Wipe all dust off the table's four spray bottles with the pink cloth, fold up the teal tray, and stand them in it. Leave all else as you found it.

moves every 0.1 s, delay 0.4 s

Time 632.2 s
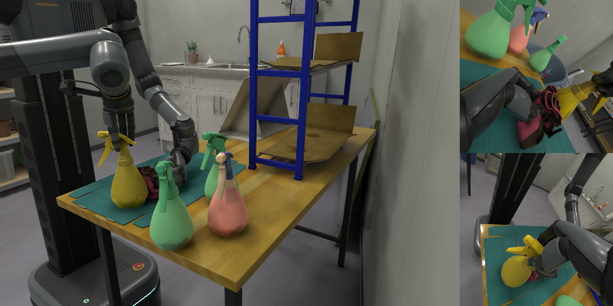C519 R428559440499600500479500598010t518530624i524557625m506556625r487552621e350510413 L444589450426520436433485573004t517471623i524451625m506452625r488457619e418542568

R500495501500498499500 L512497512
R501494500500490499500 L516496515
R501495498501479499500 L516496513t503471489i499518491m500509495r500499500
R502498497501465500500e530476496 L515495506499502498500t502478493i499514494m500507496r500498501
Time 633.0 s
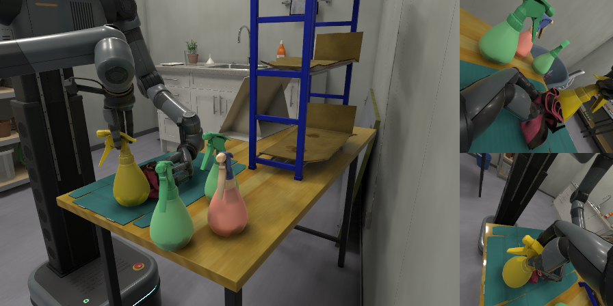C519 R428557439500600501463499593010t517530624i524557625m506556625r487552621e353508413 L449588455426520436433484572004t517472623i524451625m506452625r488457619e420542571

R502499497500472500500e523473506 L494500492500502498500
R500503500500485500500e512485504 L486503492
R499506500e507495503 L482504489
R500506500e501498501 L482505488
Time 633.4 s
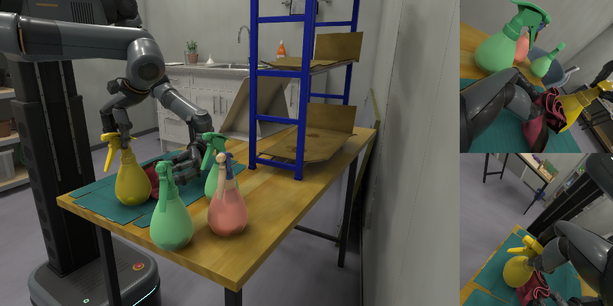C519 R430558437500600500409500542010t517530624i524557625m506556625r487552621e373486412 L454586452421523444441491580005t517474624i524452624m506452625r488454620e427540563

R500505499 L486505490
L491504494t502479494i499511495
Lt502476492i499513494m500507496r500501500
R501505500 Lt503472491i499515493m500508496
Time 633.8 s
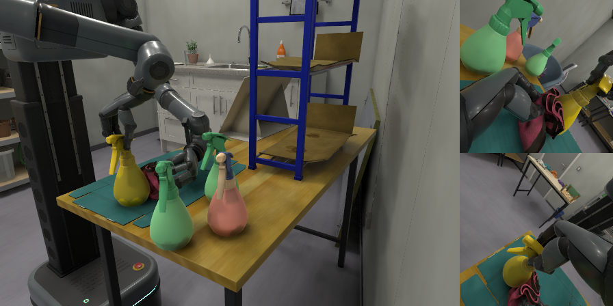C519 R431559437499600500403499523010t517530624i524557625m506556625r487552621e377481414 L448587448420523444441491580005t517474624i524452624m506452625r488454620e425540561

Lt503469489i499516492m500509495r500502499
L497501497t504464485i498519490m500510494r500502499
Rt507539483i498478490r501493497 L499503494499502499500t504463485i498521489m500511494r500502499
L501502492498504498500
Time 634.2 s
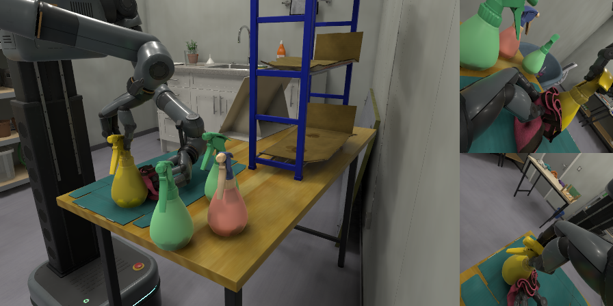C519 R430559437499600499403499523010t516530624i524556625m506557625r487554621e377481414 L446588446421524444441491580005t517474624i523453624m506453625r488455620e425541561

L498490492t504464485
L493476493
L487467494
R500505501501501499500 L484465495
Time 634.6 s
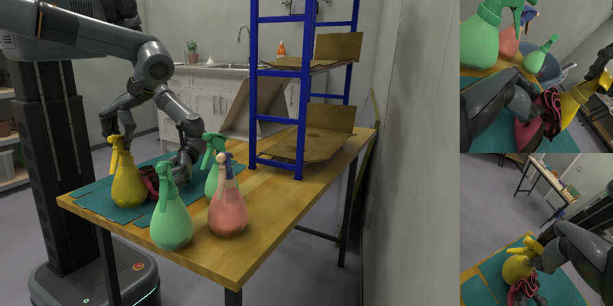C519 R430559437499600499403499523010t516530624i524556625m506557625r487554621e377481414 L447588446420524445442492581004t517472623i524451624m506453625r488456619e425540560

L486465497500499501500
L488470498501498502500
L494490501501496503500
Rt505539483i498476490r500494498 L499506503501495503500
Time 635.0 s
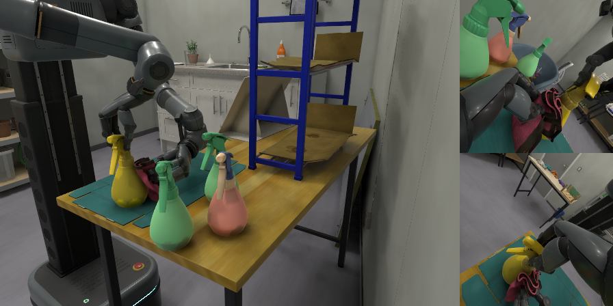C519 R430559437499600499403499523010t516530624i524557625m506557625r487554621e377481413 L444578444419525447444494582004t517472623i524451624m506453625r488457619e426540564

R502505501 L497501503501495504500
L495492501501495503500
R501505500 L498504502501496502500
R501505500501500500500 L503522504501497502500
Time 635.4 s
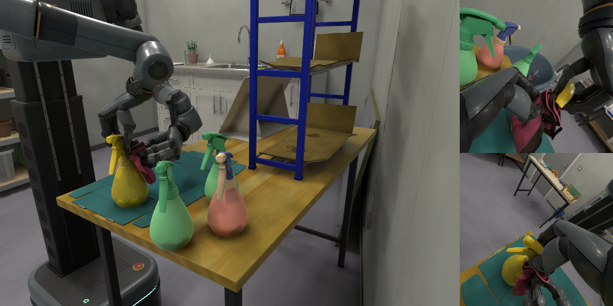C519 R430559437500600500403500523010t517530624i524557625m506557625r487554621e377481413 L441569444421524444441491580004t517472623i524451624m506452625r488457619e423541569

L508534506
R501505500 L510537507500500501500
L507537504
L503533503
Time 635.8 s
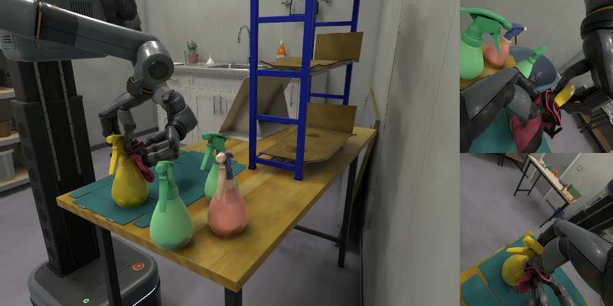C519 R430559437500600500403500523010t516530624i524557626m506557625r487554622e377481414 L440569445423522440436488576004t517472623i524451625m506452625r488457619e421541572

L497521504501497502500
L492510507501494503500
Rt506540482i498476488m500486493r501493497 L489503508501492504500
L489499506501493505500
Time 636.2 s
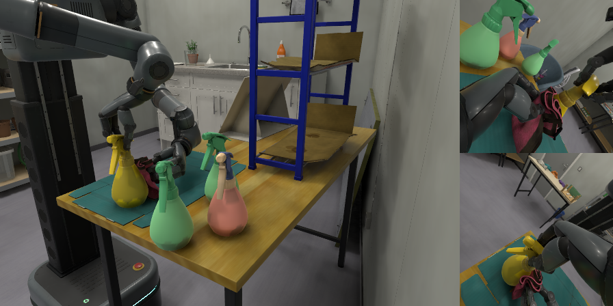C519 R430559437499600500403500523010t516530624i524557626m506557625r487554622e377481414 L444584448424521439436487576004t517472623i524451625m506453625r488457619e421542568

L492488500500495503500
L494475494500498501500m500511493
L494467489
L493465486
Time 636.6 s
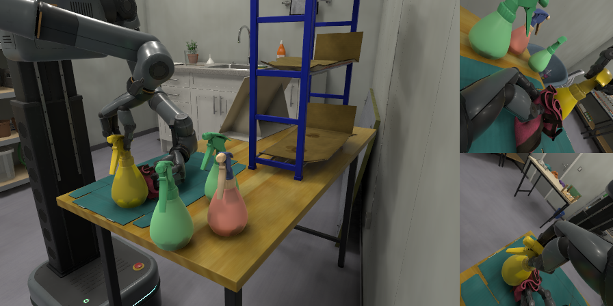C519 R430559437499600500403500522010t516530624i524556626m506557625r487554622e377481414 L443589451428519434431484571004t517472623i524451625m506452625r488457619e416543570

L495465488
L496469490
L498489497499499501500
L499507502499496502500t504467487i498521490m500511494
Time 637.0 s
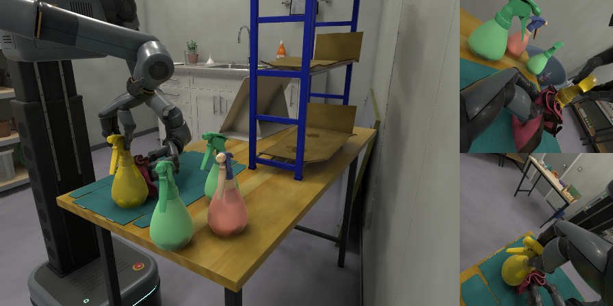C519 R430559437500600500403500523010t516529624i524556626m506557625r487554622e377481414 L440580450430518431429482568004t517472623i524451625m506452625r488457619e414542575

L497502502499495503500t504471489i498519491m500510495r500499500
L496491499499496503500t503476492i499516493m500508496r500498501
L496503502499495504500t503472490i499517492m500509495r500499501
L497523508499495503500t504469488i498519491m500510494
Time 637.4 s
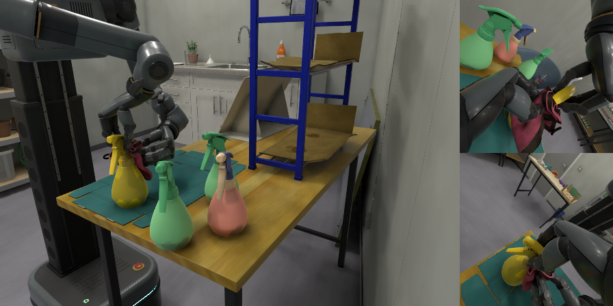C519 R430559437500600500403500523010t516529624i524556626m506556625r487553622e377481414 L438570447430517430428481567004t517471623i524451625m506452625r488457619e413542577

L499535512500497502500t503472490i499517492m500509495
L500537512500498501500t504469488i498519490m500510494
L499536508t504466486i498521489m500511494r500500499
L500531504500500500500t505464485i498523489
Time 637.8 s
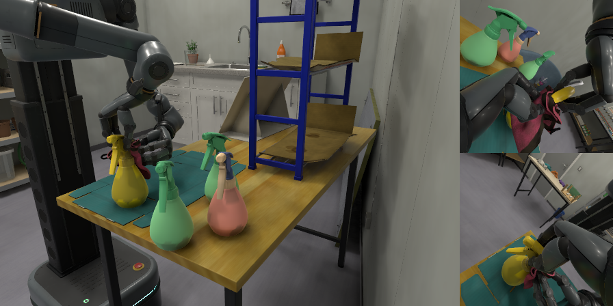C519 R430559437500600500403500523010t516529624i524556626m506556625r487553622e377481414 L437571449435513425424479562004t516472623i524451625m506452625r488456619e408543578

L505519499501504498500
L509506493502507496500
L508500493501505497500r500499501
L504500495
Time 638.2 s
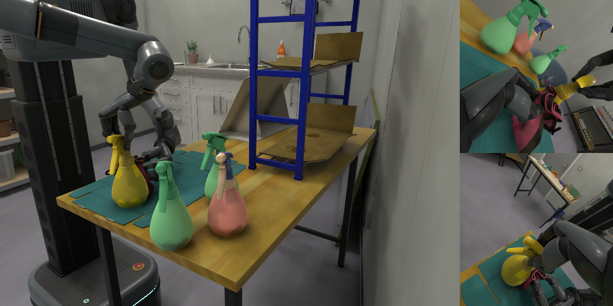C519 R430559437500600500403500523010t516529624i524556626m506556625r487554622e377481414 L436584453437511423423478560004t516472623i524450625m506452625r488457619e408543578

hold
hold
R501500501 L507498505
R502496500501502500500 L515496513500500499500
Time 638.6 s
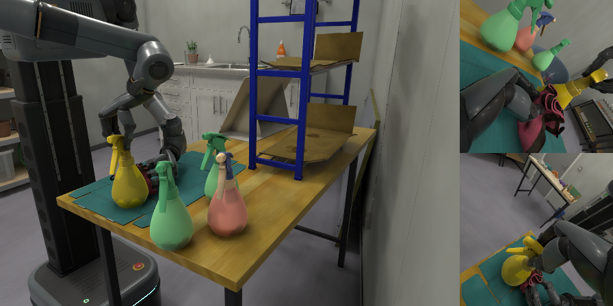C519 R431559437500600500403500523010t516529624i524556625m506556625r487554622e377481414 L439589453432515428426480565004t516472623i524451624m506452625r488457618e412543575

R505494499501509500500 L519491522497502495500m500511493
R507495498500515500500 L518486531493504489500t504470489i499518491m500509494
R507497497500518500500 L513479538487508480500t502478493i499514494m500507496r500499501
R507499497500518500500 L509474540483510473500t503474491i499516492m500508495
